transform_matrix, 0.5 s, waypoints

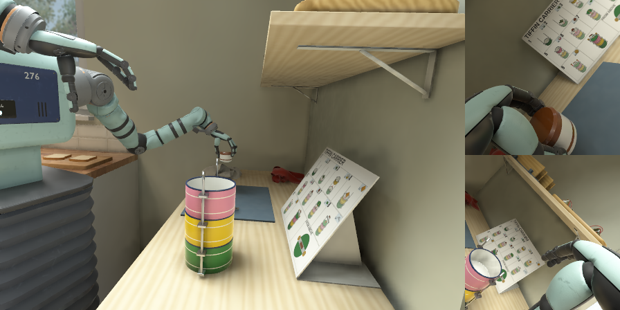R 382 -26 1267, 27 32 -91, 58 70 42, 81, tips 13 -10 103, 20 89 104, 5 90 105. L 298 654 1049, 18 3 -98, -96 -20 -18, 46, tips 13 -10 104, 21 -68 105, 5 -69 105. Base. Camera 768 -348 1259, -39 90 -19, 91 41 4
right matrix: -0.768 0.580 0.270 0.382 0.640 0.697 0.324 -0.026 -0.001 0.422 -0.907 1.267; gripper: 0.081; thumb: 0.013 -0.010 0.103; index: 0.020 0.089 0.104; middle: 0.005 0.090 0.105
left matrix: 0.202 -0.963 0.179 0.298 -0.979 -0.200 0.026 0.654 0.011 -0.180 -0.984 1.049; gripper: 0.046; thumb: 0.013 -0.010 0.104; index: 0.021 -0.068 0.105; middle: 0.005 -0.069 0.105
base: 0.000 0.000 0.000

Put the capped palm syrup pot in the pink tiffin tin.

right matrix: -0.769 0.579 0.271 0.382 0.640 0.697 0.325 -0.026 -0.001 0.423 -0.906 1.267
left matrix: 0.107 -0.976 0.188 0.361 -0.994 -0.111 -0.013 0.492 0.033 -0.186 -0.982 1.139; gripper: 0.031; thumb: 0.014 -0.027 0.102; index: 0.020 -0.060 0.104; middle: 0.005 -0.061 0.104
